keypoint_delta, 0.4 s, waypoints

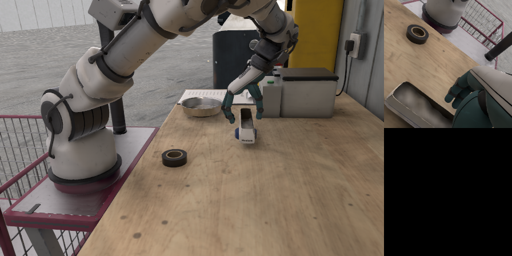R 139 280 785, 13 99 -2, -99 13 8, 58, tips 15 9 125, 21 84 126, 4 81 125, -12 83 122. Camera 341, -1 37 93, 100 4 0

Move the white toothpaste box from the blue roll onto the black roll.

R500517500488501501512497499t500506500i500492500m500492500r500492500
